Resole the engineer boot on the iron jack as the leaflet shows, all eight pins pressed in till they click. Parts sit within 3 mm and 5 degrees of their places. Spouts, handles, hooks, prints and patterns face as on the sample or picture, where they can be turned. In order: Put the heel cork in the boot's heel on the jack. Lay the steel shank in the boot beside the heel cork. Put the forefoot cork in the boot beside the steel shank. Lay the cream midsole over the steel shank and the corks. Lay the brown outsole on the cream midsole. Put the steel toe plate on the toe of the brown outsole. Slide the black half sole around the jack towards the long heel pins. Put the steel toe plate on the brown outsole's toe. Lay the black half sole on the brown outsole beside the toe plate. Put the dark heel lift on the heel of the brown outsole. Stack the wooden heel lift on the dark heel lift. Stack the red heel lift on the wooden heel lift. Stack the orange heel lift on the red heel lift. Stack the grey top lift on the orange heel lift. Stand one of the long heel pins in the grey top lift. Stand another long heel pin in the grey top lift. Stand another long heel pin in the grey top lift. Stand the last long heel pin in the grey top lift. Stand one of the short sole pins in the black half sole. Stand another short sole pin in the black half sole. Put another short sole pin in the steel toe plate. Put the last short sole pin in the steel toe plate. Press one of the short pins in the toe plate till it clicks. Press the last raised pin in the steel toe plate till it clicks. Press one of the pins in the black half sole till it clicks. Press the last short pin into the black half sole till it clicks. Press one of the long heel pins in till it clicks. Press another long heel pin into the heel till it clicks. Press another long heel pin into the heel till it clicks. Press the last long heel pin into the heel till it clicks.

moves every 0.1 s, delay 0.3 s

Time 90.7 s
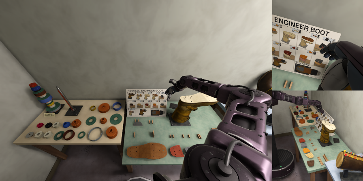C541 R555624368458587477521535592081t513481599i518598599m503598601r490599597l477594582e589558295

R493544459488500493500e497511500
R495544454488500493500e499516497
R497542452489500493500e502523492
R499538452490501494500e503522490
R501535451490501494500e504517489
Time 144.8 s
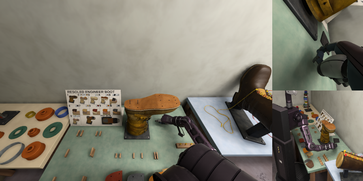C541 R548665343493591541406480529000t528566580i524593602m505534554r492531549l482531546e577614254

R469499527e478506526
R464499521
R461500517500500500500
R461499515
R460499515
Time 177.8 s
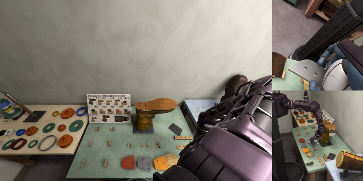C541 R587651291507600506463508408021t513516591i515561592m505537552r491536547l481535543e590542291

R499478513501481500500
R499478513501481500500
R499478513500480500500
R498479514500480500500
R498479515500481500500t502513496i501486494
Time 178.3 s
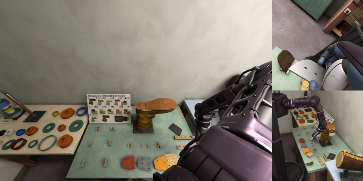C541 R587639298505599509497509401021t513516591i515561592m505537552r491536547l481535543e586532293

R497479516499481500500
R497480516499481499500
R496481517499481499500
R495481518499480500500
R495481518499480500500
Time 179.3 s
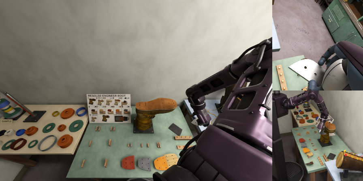C541 R585619315498600508562507422021t514515592i514561592m505537552r491536547l481535543e577517294

R488490526498481499500
R486493527499480499500e488501511
R484497528499480499500e487503513
R483500530499481499500e487506514
R481503531499481499500
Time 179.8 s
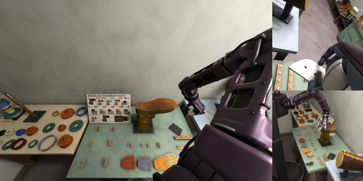C541 R580612327497600504585504448021t514515592i514561592m505537552r491536547l481535543e573516297

R480507531499481499500
R479512531500481499500
R479516530500483499500
R484517522500488500500
R490516513501493500500
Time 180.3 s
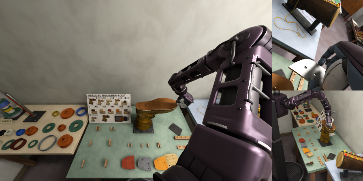C541 R572613343499600500598501480021t514515592i514561592m505537552r491536547l481535543e565519305

R496509505
R498502500
Rt499514495
hold
hold
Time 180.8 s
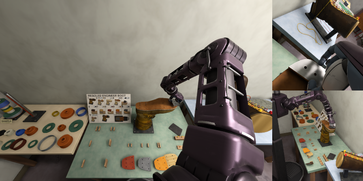C541 R565621353500600500600500499021t514515592i514561592m505537552r491536547l481535543e559526312

hold
hold
R500499498
hold
hold
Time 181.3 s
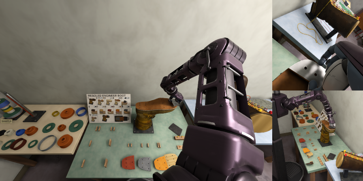C541 R565621353500600500600500499021t513515592i514561592m505537552r491536547l481535543e559526312

hold
R499501498507500500500
R500502497513500501500
R500505497512500501500
R499507498507500501500
R499506498
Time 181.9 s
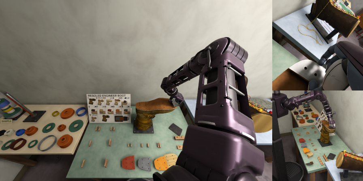C541 R565621353500600506600501499021t513515592i514561592m505537552r491536547l481535543e559525312

hold
hold
R499499499
hold
hold
hold
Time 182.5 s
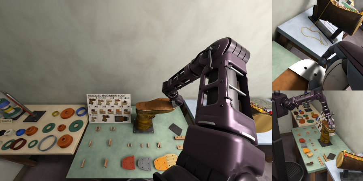C541 R565623353498599515600502499021t513515592i514561592m505537552r491536547l481535543e560525311

Rt500511496i502488495
Rt500505499i501495499
Rt500499500i500501500
Rt500497500i500503500
Rt499495500i499505500
Rt499494500i499509500m500499504r500500501l501499502
Ri499506499m500500505r500497503l500499503
Rt499498499m500500505r500498505l501498504
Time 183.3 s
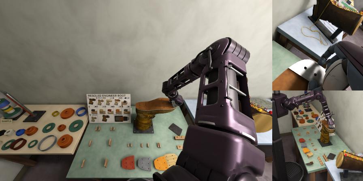C541 R565623353498599515600502499022t513515592i514561592m505537552r491536547l481535543e560525311

Rm500500505r500499503l500499502
Rt501500500m500500505r500500502l500500501
R500499499t501500500r500500502l500500501
R500491498m500500502
R501481497r500500502
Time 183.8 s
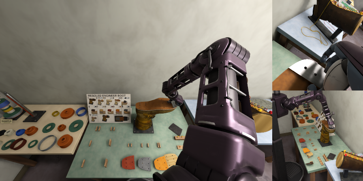C541 R565623353498599515600502499031t512509591i513569591m505537558r492534552l482533547e560525311

R506472492500497500500r500500502l501500501
R513469484499494502500l501500501
R523472473497491504500l500500501
R531479465496489506500r500500501l500500501e531475456
R535491461495487508500l500500501e527480458
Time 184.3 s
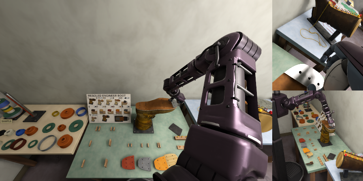C541 R566617352498599515600502500031t513509591i513569591m505537562r492534554l482533548e563520307

R536503462494486508500
R534517466494486506500
R532529471494486504500
R529539477495487501500
R526544482496487497500
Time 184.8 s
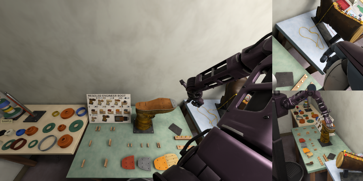C541 R581609335484598507597515521031t513509591i513569591m505537562r492534555l482533549e576510287

R523548487498488494500
R520549491501490491500
R518550494503493490500
R517551496504495490500
R517550497505497491500
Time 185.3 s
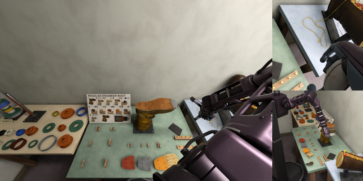C541 R596629323483598494589517542031t513509591i513569591m505537562r492534556l482533550e587522285

R516547498505499493500
R513537499503501495500
R510527499502501497500
R505514500
R501505500
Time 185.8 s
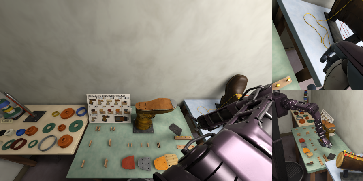C541 R606655321498600499586502550031t513509591i513569591m505537562r492534556l482533550e594548287

hold
hold
hold
hold
R499499501
hold
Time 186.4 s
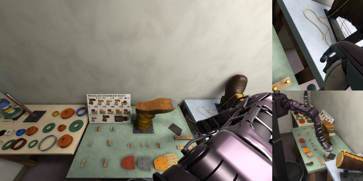C541 R609663321501600501587499550031t513509591i513569591m505537562r492534556l482533550e594556287

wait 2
B498500503
B491499515
B480498532
B470498548
B464497558
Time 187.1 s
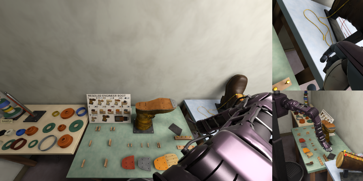C541 R609663321501600501587499550031t513509591i513569591m505537562r492534556l482533550e594556287

B463497559
B467497553
B475498541
B486498524
hold
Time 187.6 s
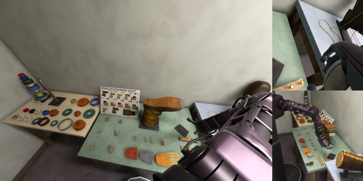C541 R609663322501600501587499550031t513509591i513569591m505537562r492534556l482533550e594556288

hold
hold
hold
hold
hold
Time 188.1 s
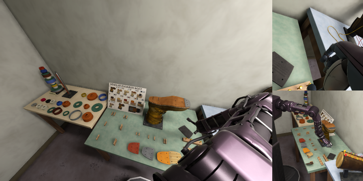C541 R609663322501600501587499550031t513509591i513569591m505537562r492534556l482533550e594556287

hold
hold
hold
R499504500e500505500
R499511500e500513500
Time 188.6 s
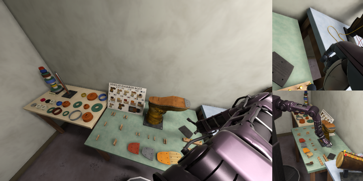C541 R609663322501600501587499550031t513509591i513569591m505537562r492534556l482533550e594556287

R499519500e500521500
R499525500e500526500
R499528499e500529500
R499526499e500527500
R499522500e500523500
R499515500e501517500
